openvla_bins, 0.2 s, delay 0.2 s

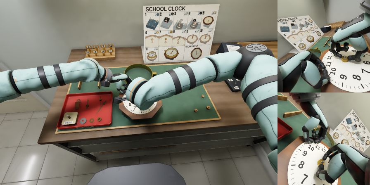R 8 24 536, -1 57 82, 13 -81 57, 7, tips 14 25 90, 16 51 91, 6 38 53. L -46 -6 564, 38 76 53, -64 63 -44, 0, tips 15 -31 90, 16 -48 92, 5 -37 62. Base. Head -5 46. Camera 519, 1 -58 -81

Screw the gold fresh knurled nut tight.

128 128 129 128 83 65 33 128 128 128 128 129 128 128 128 128 128 128 128 128 128 128 2 128 128 128 128 128 128 128 128 128 128 128 128 128 128
